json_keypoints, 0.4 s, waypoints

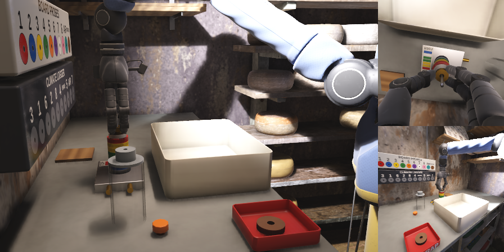R 525 -732 1010, 0 0 -100, 66 75 0, 19, tips 0 -22 176, 15 20 178, -15 20 178. Base. Camera 1162 -108 1222, -82 -52 -24, -53 85 -1
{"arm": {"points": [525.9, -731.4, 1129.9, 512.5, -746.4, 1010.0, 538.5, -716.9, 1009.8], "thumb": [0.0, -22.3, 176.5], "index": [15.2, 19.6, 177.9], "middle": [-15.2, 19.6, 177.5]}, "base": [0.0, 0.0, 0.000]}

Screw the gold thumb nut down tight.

{"arm": {"points": [525.1, -729.4, 1130.8, 512.0, -731.5, 1010.9, 536.5, -728.4, 1010.7], "thumb": [0.0, -10.2, 172.2], "index": [15.2, 10.5, 174.9], "middle": [-15.2, 12.3, 175.3]}, "base": [0.0, 0.0, 0.001]}
